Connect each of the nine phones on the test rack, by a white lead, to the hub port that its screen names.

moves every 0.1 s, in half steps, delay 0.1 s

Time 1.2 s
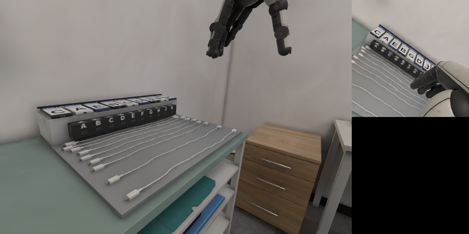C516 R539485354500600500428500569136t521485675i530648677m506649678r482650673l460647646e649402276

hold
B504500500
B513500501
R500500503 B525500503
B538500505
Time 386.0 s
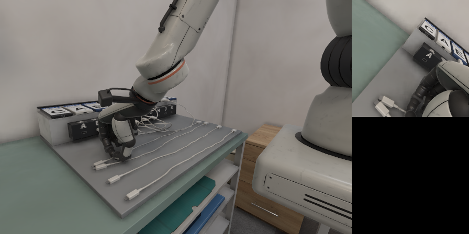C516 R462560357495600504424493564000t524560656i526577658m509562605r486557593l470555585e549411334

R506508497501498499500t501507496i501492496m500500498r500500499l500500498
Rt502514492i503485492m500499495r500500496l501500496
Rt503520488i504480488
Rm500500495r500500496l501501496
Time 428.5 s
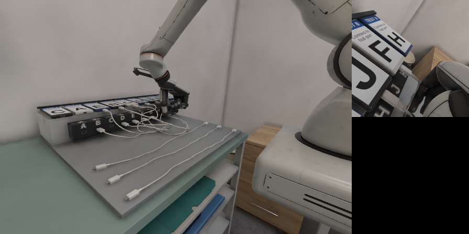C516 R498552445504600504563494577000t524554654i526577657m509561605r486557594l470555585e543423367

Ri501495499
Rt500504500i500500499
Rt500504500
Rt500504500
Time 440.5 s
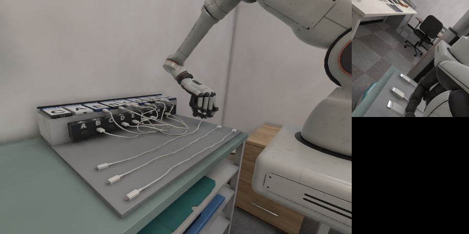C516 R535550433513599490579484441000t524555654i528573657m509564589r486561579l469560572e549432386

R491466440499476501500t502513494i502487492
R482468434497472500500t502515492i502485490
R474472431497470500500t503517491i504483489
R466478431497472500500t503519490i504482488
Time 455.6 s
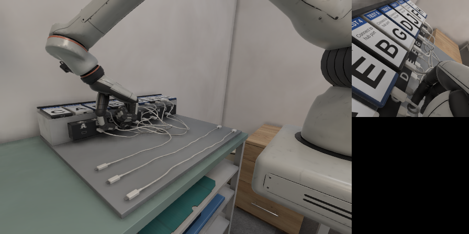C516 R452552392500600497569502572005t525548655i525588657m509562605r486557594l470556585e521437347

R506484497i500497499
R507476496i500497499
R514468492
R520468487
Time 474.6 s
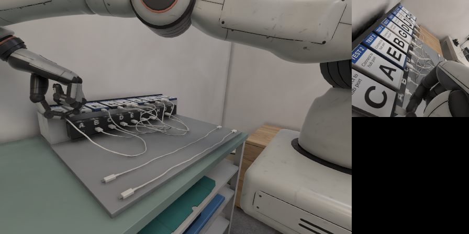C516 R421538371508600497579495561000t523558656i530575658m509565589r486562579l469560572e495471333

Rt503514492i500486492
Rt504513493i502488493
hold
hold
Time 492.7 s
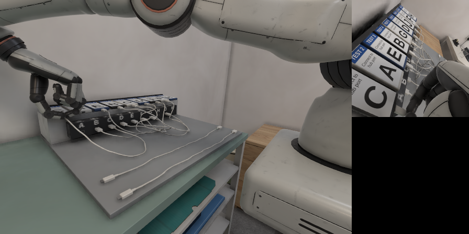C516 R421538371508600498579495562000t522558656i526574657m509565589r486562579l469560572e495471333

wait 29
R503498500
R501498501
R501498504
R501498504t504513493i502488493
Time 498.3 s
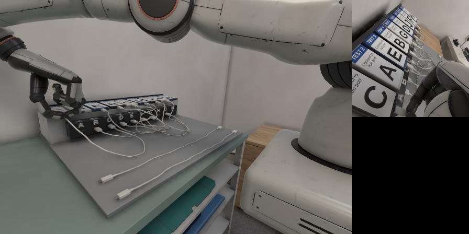C516 R420538372508600498579495562000t522558656i526574657m509565588r486562579l469560572e495474334

hold
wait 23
R507498496
R513498493
R512498492t503506496i501495496m500500503r500499502l501498503
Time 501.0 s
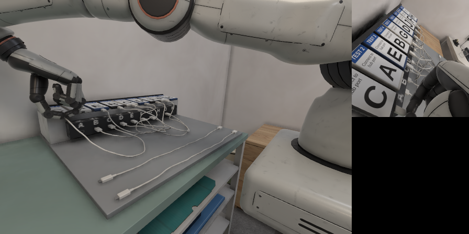C516 R421538372508600498579495562000t522558656i526574657m509564589r486562579l469560572e496470333

Rt503498498i500504498m500498509r500496508l501498504
R506498495t503492499i499510499m500496512r500497509l501497510
Rt502491500i498511500m500498512l501498506
Ri499508501r500499503l500499503
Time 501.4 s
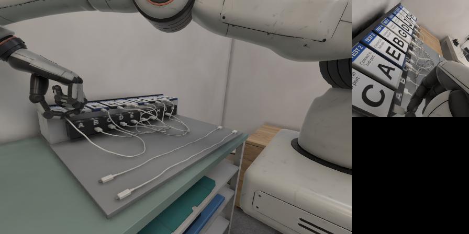C516 R421538371508600497579495562000t525556654i526578655m509562597r486558586l469557577e496469333

R504498502i500503501m500500503r500500503l500500502
Rm500501502
Ri500499500r500500503l501500502
Rt500501500r500500503l501500502
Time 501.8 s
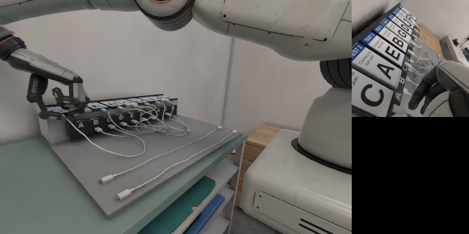C516 R422538371508600498579495562004t524548655i526585657m509561604r486558591l469556582e496468333

hold
R504496499r500499502l500499502
R506492497
R507484496
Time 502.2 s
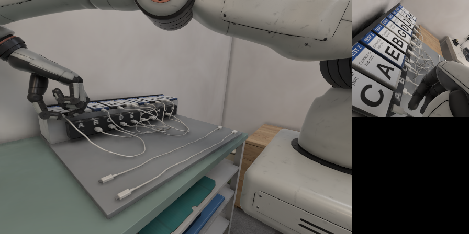C516 R422537370508600498579495562003t524549655i526585657m509562605r486557594l470555584e496467333

R510476496
R516470491
R520468487500498500500
R522476485500494500500
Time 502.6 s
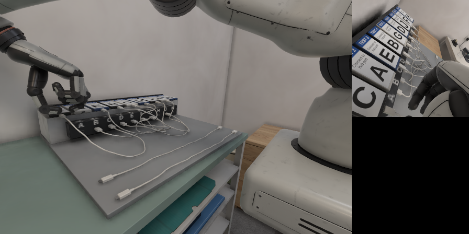C516 R424532368507600498578496562003t524549655i526585657m509562605r486557594l469555585e499459332

R520490487500490500500
R529498481501480499500
R539496474501472499500
R543494470503466500500
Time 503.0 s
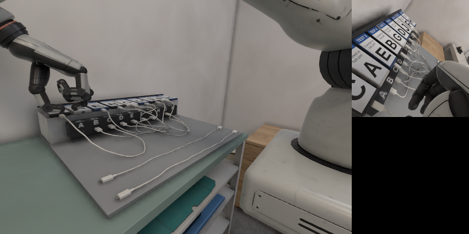C516 R430531364508600499568495573003t524549655i526585657m509562605r486557594l469555585e506444328

R545494469503464500500
R546496468503466500500
R546496468503464500500
R546500470503464500500
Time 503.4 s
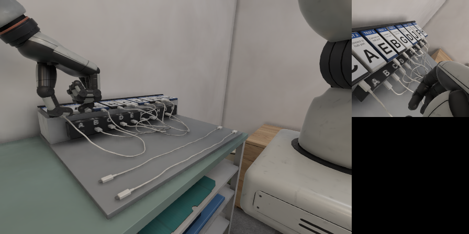C516 R439531358507600504546494589003t524549655i526585657m509562605r486557594l469555585e518427322

R546504470501464499500
R545510472501466499500
R545516472501466501500
R543518473501466501500
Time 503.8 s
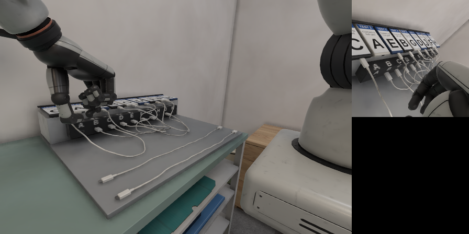C516 R448534351506600507520492598003t524549655i526585657m509562605r486557594l469555585e530417318

R543518473501466501500
R545518472501464501500
R546520473501464501500
R545520475501466501500
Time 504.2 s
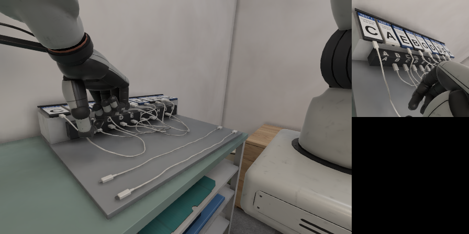C516 R457538345502600509492491599003t524549655i526585657m509562605r486557594l469555585e541411316

R543520476501466501500
R542518475501466501500
R543520473500464503500
R542520477499464501500
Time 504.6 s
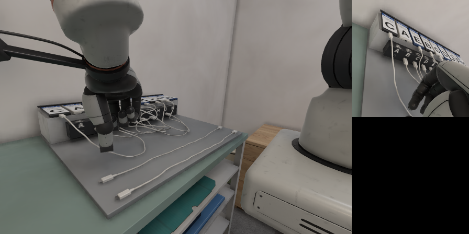C516 R466543339498599511466489593003t524549655i526585657m509562605r486557594l469555585e551406315

R539522483499466501500
R527526494500466503500
R517528503500468503500
R508522509499478501500
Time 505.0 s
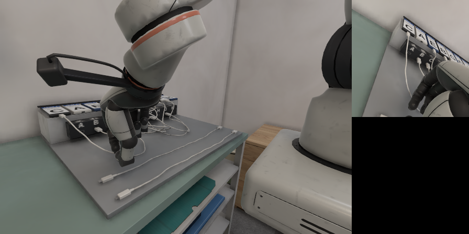C516 R471548337495599511445488583003t524549655i526585657m509562605r486557594l469555585e556405316

R504514510499486501500
R503506506
hold
R501498501500500500500
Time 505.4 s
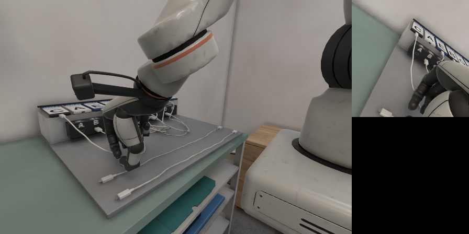C516 R472551338493599509438489577003t524549655i526585657m509562605r486557594l469555585e556405317

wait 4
R501500501
hold
hold
hold
R497510497500494500500
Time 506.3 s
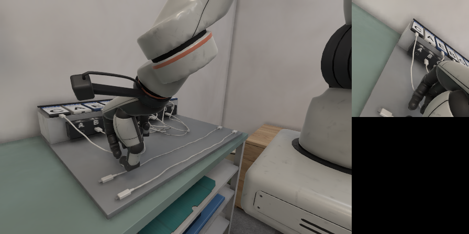C516 R471551338494599510438489577003t524549655i526585657m509562605r486557594l469555585e556405317

R493522490500490500500
R491532487500488500500
R492534488500488503500
R497530494
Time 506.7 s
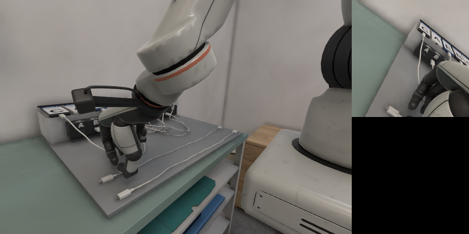C516 R469557336493599509432489572003t524549655i526585657m509562605r486557594l469555585e549407316

R501524499
R500516500
R501516501500500500500
Rt501498502
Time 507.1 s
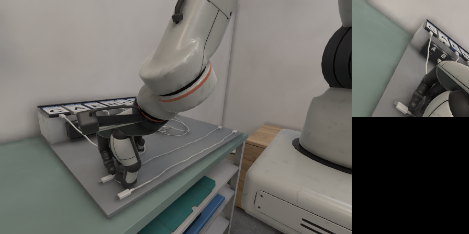C516 R469560335492599509431488571002t523550653i526585656m509562605r486557594l469555585e546408316

Rt501501501i500496499m500500499r500501499l501500499
Rt502507499i501491496m500500496r500500496l501501497
Rt503514496i503485493m500500495l501501496
Rt503516495i503484492m500500495r500500496l501501496
R498510504t502513496i502489495m500500496r500500496l501501496
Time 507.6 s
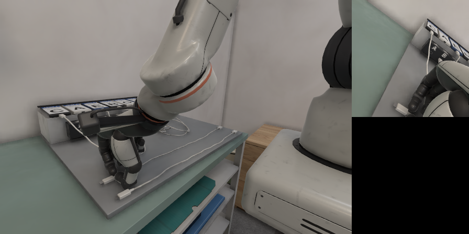C516 R469561335492599509431489571000t524555650i527576652m509562600r486557590l470556581e546408316

Rt503513496i502490496m500500496r500500496
Ri502490496m500500496r500501496l500501497
Rt503514495i502489495m500500496r500501496l500501497
Rt502515495i501488494m500500496r499501496l500501497
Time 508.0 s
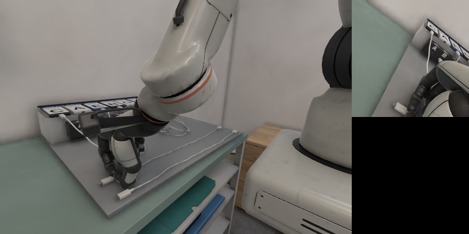C516 R469561335492599509431489571000t525556651i528575653m509562596r486557586l470557578e546408316

Rm500500496r499501496l500501497
R498510504
R500502506t503515494i503487494m500501497r500502497l500501498
R500492506
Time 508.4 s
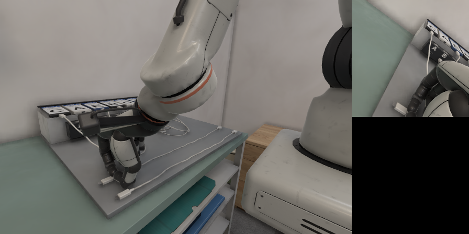C516 R469561335492599509431488571000t524556651i527575653m509562591r486558582l469559574e546408316

R501482504t503516493i503486493m500502498r500502498
R503472500r499502499l500500499
R504464499t502512495i502490495m500501499r499502498
R506464497t501507497i501493497m500501499l500501499
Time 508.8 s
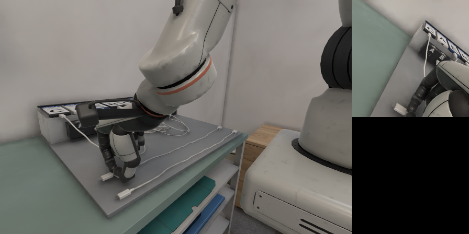C516 R469556335492599509431488571000t524557653i527575655m509564589r486561579l469559572e552406317

R504478499t502508497m500500499
Rt502510495i502491495l501500500
Rt502509496i502492496
Rt502508496m500500501
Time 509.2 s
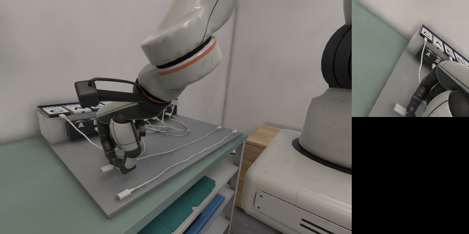C516 R470553335492599509431488571000t524557654i527575656m509564588r485561578l468560572e555405317

R501498501
R503494500500504500500r500500501
R504490502500510500500
R504484504501516499500
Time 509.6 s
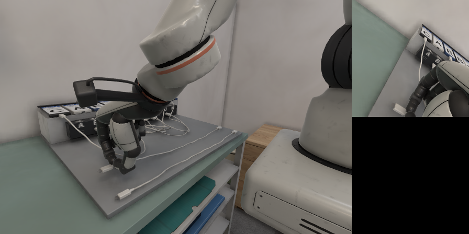C516 R470552335493599509432488573000t524557654i528575656m509564589r486561579l469560572e555405317

R504480507500524497500t501510495i501491495
R500478511500532497500t501512494i501489494
R492478518500536497500t502514493i502487493
R482482525499536496500t503516491i503485491
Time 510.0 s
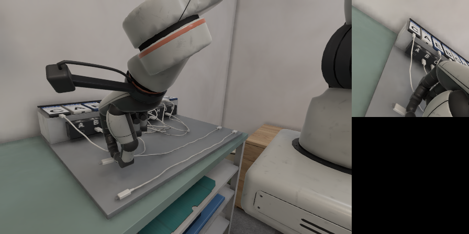C516 R470548337496599511448489585000t524557654i527575656m509564589r486561579l469560572e555405316

R476488530499536496500t503518490i503483490
R472490534500538497500t502520489i500483489
R469490534499538499500
R472490534499536499500i504482489
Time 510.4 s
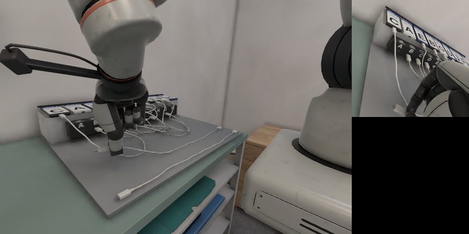C516 R465545343501600510474491596000t523557655i526574657m509564589r486561579l469560572e546408316

R472490534500536497500
R469490534500538497500
R469492534499536499500
R472492534499536499500
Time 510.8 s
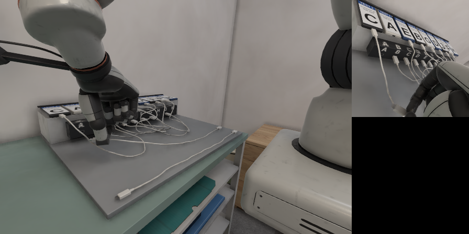C516 R458543351505600507502493600000t523557655i526574657m509564589r486561579l469560572e536414318

R472490534500536500500
R472490534500536500500
R471490536499536499500
R471490536499536499500
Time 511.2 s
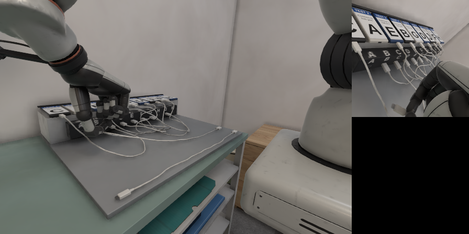C516 R452541358507600504530494595000t523557655i526574657m509564589r486561579l469560572e526421322

R472490534499538499500
R472490534497536500500
R473490536499536501500
R473490536499536501500
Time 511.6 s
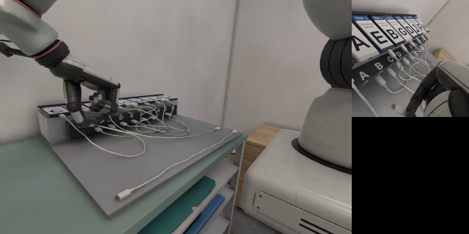C516 R445539365509600500555495583000t523557655i526574657m509564589r486561579l469560572e516430327

R473492536499534501500
R472494540499528501500
R472496540499522501500
R473500539500514500500
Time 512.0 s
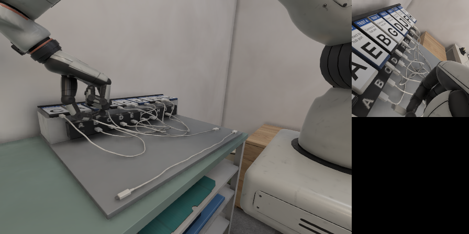C516 R439538373508600497574496567000t523557655i526574657m509564589r486561579l469560572e508441334

R476502536500506500500
R484502526
R491500517
R497498508501500501500
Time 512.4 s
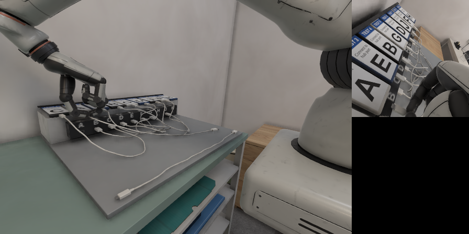C516 R434538380509600496577496564000t523557655i526574657m509564589r486561579l469560572e505448337

Rt504516491i503485491r500501499
Rt503512494i502489494m500500499r500501498l500500499
Rt503510495i502491495r500501499
hold
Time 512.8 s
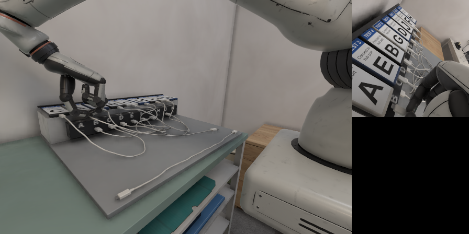C516 R434539381508600496577496563000t523557655i526574657m509564588r486562578l468560571e504449337

Rm500500501l501500501
hold
R503498497
hold
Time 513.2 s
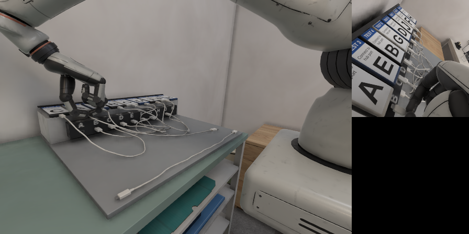C516 R434539381508600497577496564000t523557655i527574657m509564589r486562579l469560572e504449337

hold
hold
R504496502499500501500
R504494504
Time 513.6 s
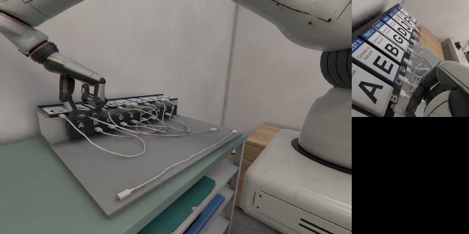C516 R434539380508600496577496564000t523557655i527574657m509565589r486562579l469560572e504449337

R504492504499500501500
R503494503499500501500
R500496506
R496498507
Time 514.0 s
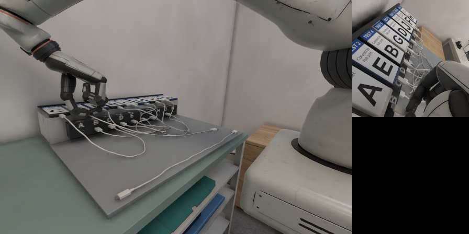C516 R434538381507600495577497564000t523557655i527574657m509565589r486562579l469560572e505448338

R496498507
R496498507
R497498506498500504500
R498498507497498506500t502511494i501490494r500499500
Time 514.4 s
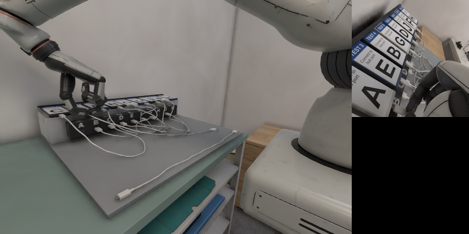C516 R432538382507600495577498563000t523557655i527574657m509565589r486562579l469560572e504450338

R497496508497498506500t503513493i502488493
R495498510t503515492i502486492
R494496511500500503500t504517490i503485490
R491496511t503519489i500483489
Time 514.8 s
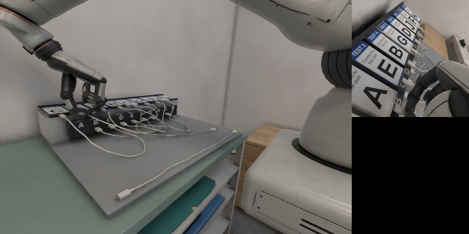C516 R432538383504600493577501564000t524558656i530574657m509565589r486561579l469560572e505449339

R491498508i500482489
R494498508t506520488i504481488
R495496510
Rt506521488i504480487
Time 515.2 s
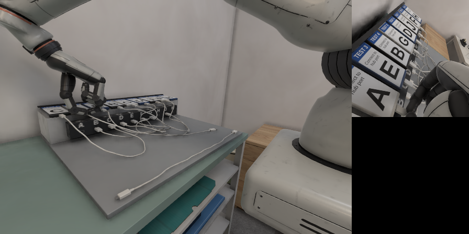C516 R431538384504600493577501564000t522558656i526575658m509565589r486561579l469560572e504450340

hold
hold
R500498506
R503498503
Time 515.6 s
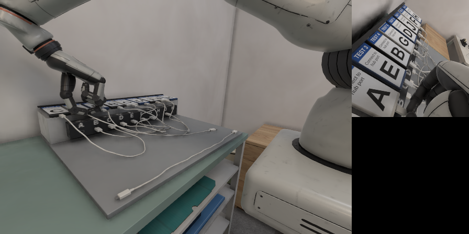C516 R431538384504600494577501564000t521558656i526575658m509565589r486561579l469560572e504450339

Rt505514491i503487490m500500503r500499502l501499502
R503498503t504501497i501500496m499498509r500498505l502497508
Rt503492499i499509499m500496512r500497511l501498508
Rt503490499i499510499m499498511r500498507l501497510
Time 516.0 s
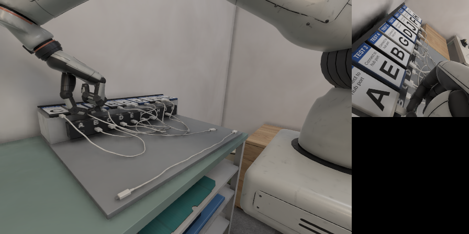C516 R431538384504600494577501564000t523557654i527577655m509562597r486559585l470557578e504449339

Rt502489501i498510501m500500507
Rt502492500i499504500m500500503r500500503
Rt501497500i499500500m500500503
Rt500501500i500499500r500500503
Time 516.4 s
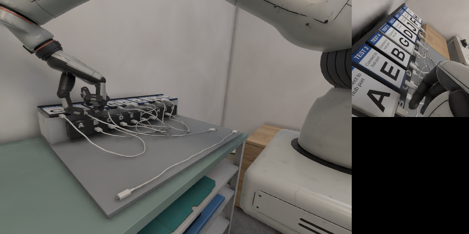C516 R431538384504600493577501564006t525546654i525586656m509561604r486558591l470555584e504450340

Rt500503500r500500503
Ri500499500r500499502
R504494499
R504490499
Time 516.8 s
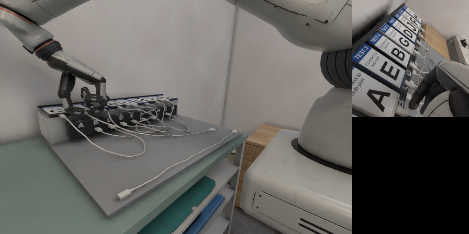C516 R431538384504600493577501564003t525549654i525585657m509561605r486557593l470555584e504449339

R506484497
R509478495
R515470489
R520468484
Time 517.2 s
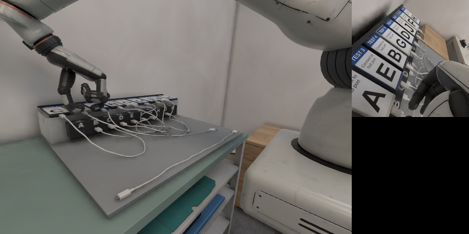C516 R432533383504600493577501564003t525549654i525585657m509561605r486557593l470555584e506446339

R525478482501506499500
R529492481501512499500
R543498470501520499500
R561498457503530497500
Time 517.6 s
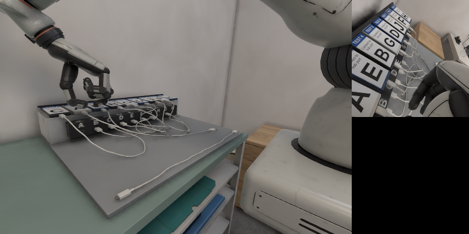C516 R439531378503600494582501557003t525549654i525585657m509561605r486557593l470555584e510439337

R571496453502534496500
R575498457502536496500
R576500478502536496500
R576504503500538494500
